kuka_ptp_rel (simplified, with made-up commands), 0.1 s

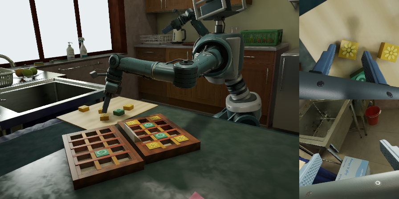R joints 91 84 -37 128 -91 83 43, 401 -318 351, 84 16 -51, 12 -99 -11, 110. L joints 68 79 -63 100 -107 82 45, 476 481 61, 32 15 -94, 42 -91 0, 50. Torso joints 247. Base. Camera -9 1340 391, 30 -91 -30, -95 -30 -4

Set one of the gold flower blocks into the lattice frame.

L: PTP_REL {A1 -0.57, A2 -0.35, A3 -0.32, A4 -0.65, A5 -0.37, A6 -0.91, A7 -0.11}
